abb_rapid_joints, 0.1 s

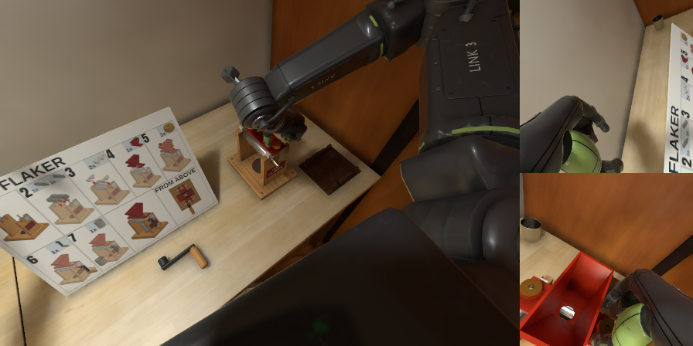R joints 111 44 -124 126 -109 99 -15, 411 -267 988, 17 2 -98, 14 -99 1, 23, tips 12 18 125, 15 68 125, 7 44 74, -10 40 66, -22 39 59. L joints 100 54 -86 78 104 -68 -19, 578 283 1130, 1 1 -100, -74 68 0, 25, tips 15 -19 125, 15 -74 125, 7 -43 74, -10 -41 66, -21 -39 60. Torso joints 462. Base. Head -29 56. Camera 84 -33 1419, 49 -27 -83, -49 -87 0
T_ROB_R: MoveAbsJ [111.5,43.8,-124.3,126.0,-108.8,98.6,-14.6], vmax, fine, tool0;
T_ROB_R: g_MoveTo 22.7;
T_ROB_R: Set_thumb [11.9,18.2,124.9];
T_ROB_R: Set_index [14.9,68.0,125.2];
T_ROB_R: Set_middle [6.6,43.7,73.8];
T_ROB_R: Set_ring [-9.7,39.9,66.2];
T_ROB_R: Set_little [-21.5,38.9,59.5];
T_ROB_L: MoveAbsJ [100.2,53.5,-85.7,77.7,104.1,-67.8,-18.8], vmax, fine, tool0;
T_ROB_L: g_MoveTo 24.6;
T_ROB_L: Set_thumb [14.6,-18.9,124.8];
T_ROB_L: Set_index [15.2,-73.9,125.2];
T_ROB_L: Set_middle [6.6,-43.1,74.1];
T_ROB_L: Set_ring [-9.6,-40.6,65.6];
T_ROB_L: Set_little [-21.0,-38.9,59.7];
Set_torso [461.9];
Set_base [0.0,0.0,0.0];
Set_head [-29.0,56.1];

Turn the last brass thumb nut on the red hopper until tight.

T_ROB_R: MoveAbsJ [110.0,39.7,-122.4,125.0,-106.8,99.7,-11.4], vmax, fine, tool0;
T_ROB_R: g_MoveTo 13.5;
T_ROB_R: Set_thumb [17.9,28.2,123.9];
T_ROB_R: Set_index [14.8,67.7,125.3];
T_ROB_R: Set_middle [6.5,43.7,73.9];
T_ROB_R: Set_ring [-9.8,40.1,65.6];
T_ROB_R: Set_little [-21.3,38.9,59.5];
T_ROB_L: MoveAbsJ [100.2,53.8,-85.7,78.0,104.1,-67.8,-18.7], vmax, fine, tool0;
T_ROB_L: g_MoveTo 24.2;
T_ROB_L: Set_thumb [14.7,-19.0,124.8];
T_ROB_L: Set_index [15.1,-73.7,125.4];
T_ROB_L: Set_middle [6.2,-43.6,74.0];
T_ROB_L: Set_ring [-9.7,-40.8,65.4];
T_ROB_L: Set_little [-21.1,-39.4,59.3];
Set_base [0.2,-0.1,0.0];
